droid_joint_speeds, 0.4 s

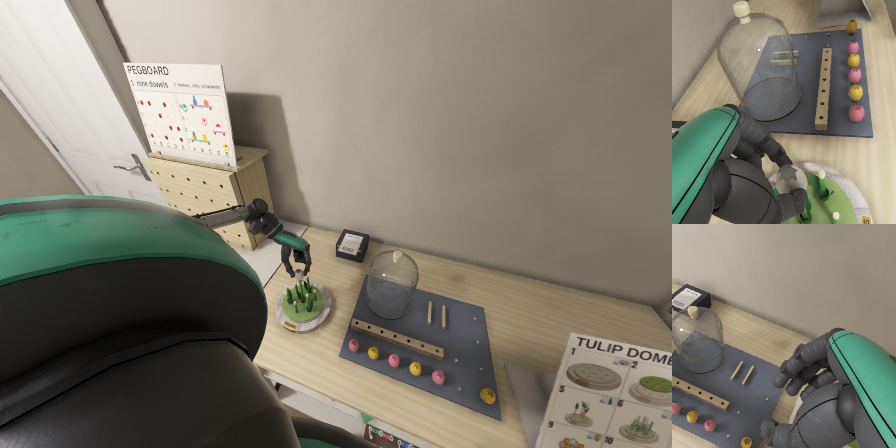R joints 54 65 -34 118 -87 73 -151, 420 -162 480, -18 38 -91, 91 42 -1, 30, tips 15 24 125, 21 69 126, 4 70 125, -12 70 122, -28 72 109. L joints -22 69 7 82 118 -70 -58, 318 437 184, -26 -32 -91, -77 64 -1, 10, tips 18 -29 124, 16 -64 125, 7 -45 63, -10 -43 56, -22 -42 51. Torso joints 425. Base. Head 42 38. Camera 65 57 718, 58 53 -62, 67 -74 0

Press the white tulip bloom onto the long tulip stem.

[0.01, -0.02, -0.01, -0.01, -0.01, 0.01, 0.01, 0.69, 0.000, 0.000, 0.000, 0.000, 0.000, 0.000, 0.000, 0.000, 0.000, 0.000, 0.000, 0.000, 0.000, 0.000, 0.000, 0.08, -0.04, -0.08, -0.07, -0.02, -0.02, -0.04, 1.00, 0.000, -0.009, -0.005, 0.001, 0.009, -0.005, 0.000, 0.000, -0.003, 0.000, 0.000, 0.000, 0.000, 0.000, 0.000, -0.001, 0.000, 0.000, 0.000, 0.00, 0.00]
